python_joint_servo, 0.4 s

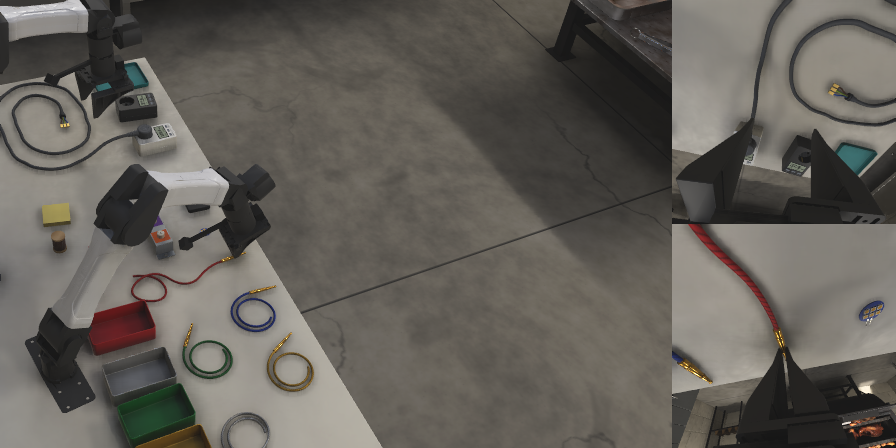R joints 10 36 81 43 89 12, 515 -210 815, 33 7 -94, 3 100 8, 6. L joints 1 24 74 82 90 -1, 397 295 928, 1 -1 -100, 2 100 -1, 75. Camera -201 -1339 2286, 47 53 -71, 81 -57 12
right.servo_j([0.171, 0.632, 1.414, 0.749, 1.559, 0.213])
right.gripper.move(0.006)
left.servo_j([0.013, 0.419, 1.285, 1.425, 1.563, -0.010])
left.gripper.move(0.075)

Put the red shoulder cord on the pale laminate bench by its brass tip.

right.servo_j([0.171, 0.633, 1.414, 0.749, 1.559, 0.213])
right.gripper.move(0.017)
